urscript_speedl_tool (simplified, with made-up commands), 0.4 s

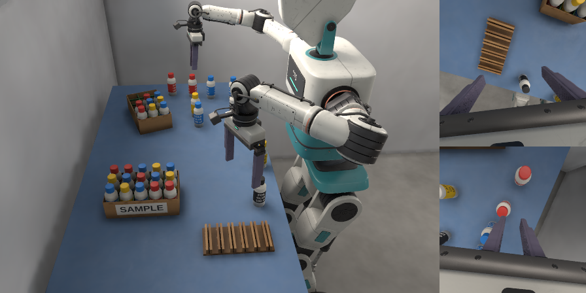R -123 771 1685, -6 100 -2, -25 0 97, 33. L 65 706 842, 0 100 0, -50 0 86, 128. Base. Camera 919, 0 60 80, 100 0 0

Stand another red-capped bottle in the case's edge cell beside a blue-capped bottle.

right: speedl(in_tool([0.029, -0.048, -0.007, 0.01, 0.47, -0.16]), a=5)
right: rq_move(164)
left: speedl(in_tool([0.000, 0.000, 0.000, 0.00, 0.00, 0.00]), a=5)
left: rq_move(0)
set_base([0.000, 0.000, 0.000])
